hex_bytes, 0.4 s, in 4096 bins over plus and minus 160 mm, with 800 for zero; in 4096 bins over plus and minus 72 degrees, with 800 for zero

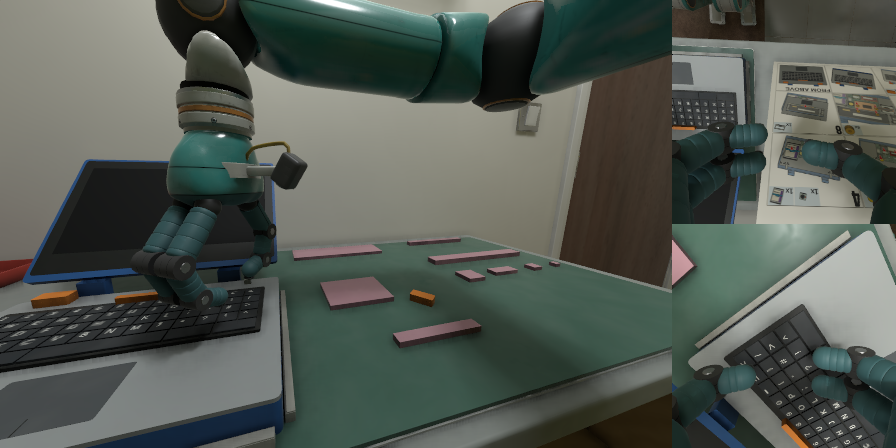R -105 105 211, -1 100 0, -29 0 -96, 40, tips 0 -29 129, 12 28 131, -12 28 131. L -400 -85 84, -1 100 0, -97 -1 -25, 24, tips 0 22 129, 12 -20 131, -12 -20 130. Base. Camera 166, 0 18 98, 100 0 0

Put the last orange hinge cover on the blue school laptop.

C896D68278028034CEAE9800800800800800800800800800800800800800800800CE9800800800800800800800800800800800800
